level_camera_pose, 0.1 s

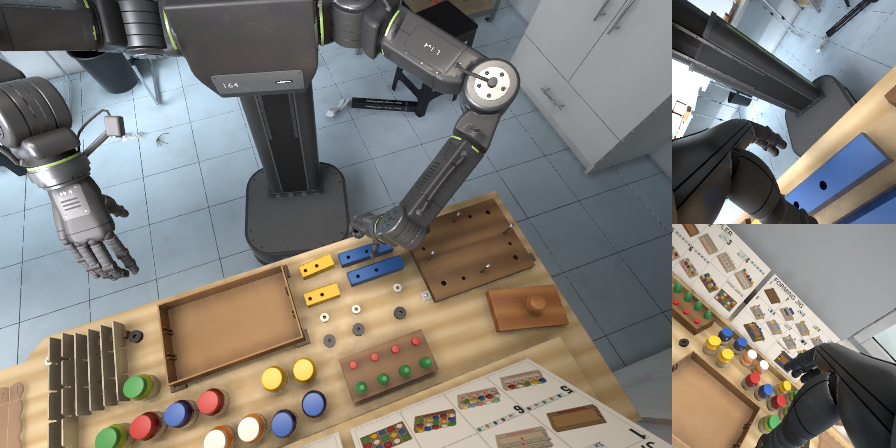R -320 484 211, 0 100 0, 34 0 -94, 81, tips 13 -10 103, 18 89 104, 3 90 105, -11 90 102, -24 88 86. L 62 809 350, -18 96 -22, 43 -12 -89, 75, tips 13 4 104, 20 -83 105, 5 -83 105, -8 -34 55, -18 -33 50. Base. Camera 845, -1 90 44, 100 1 0
R420621303500600500534500406081t500500500i500500500m500500500r500500500l500500500 L515702338482596478543488411075t500500500i500500500m500500500r500500500l500500500 B500500500

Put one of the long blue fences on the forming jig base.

L516707339480596479534487407075i501500500
